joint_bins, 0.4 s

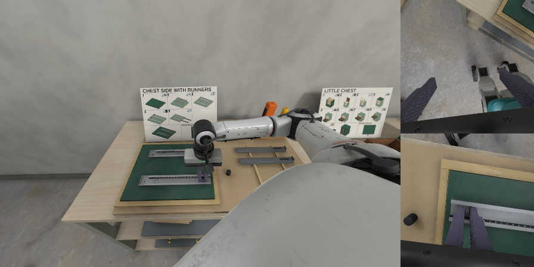R joints 53 59 -69 122 -111 90 -83, 363 -249 842, 0 0 -100, 61 79 0, 11. L joints 120 58 -84 119 -59 109 -112, 330 240 1146, 0 0 -100, 0 -100 0, 128. Torso joints 382. Base. Head -39 41. Camera 136 -53 1359, 59 -47 -66, -63 -78 0

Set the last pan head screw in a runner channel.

130 129 129 129 130 130 129 48 128 128 128 128 128 128 128 255 128 128 128 128 128 128
